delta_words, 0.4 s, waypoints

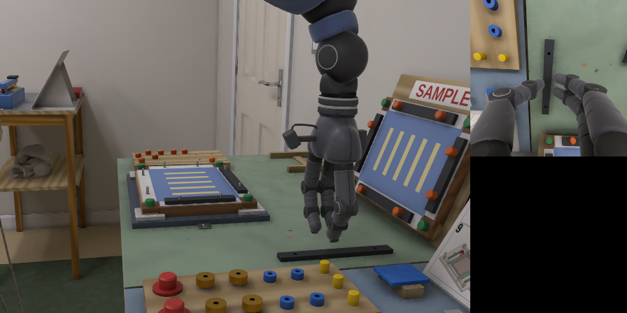R 159 284 754, 0 100 0, -23 0 97, 15, tips 0 -20 177, 15 18 178, -15 18 178. Base. Camera 339, 1 23 97, 100 -3 0

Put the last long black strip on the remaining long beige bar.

R down 30 ccw 1 open 1t500500500i500501500m500500500 B500500500
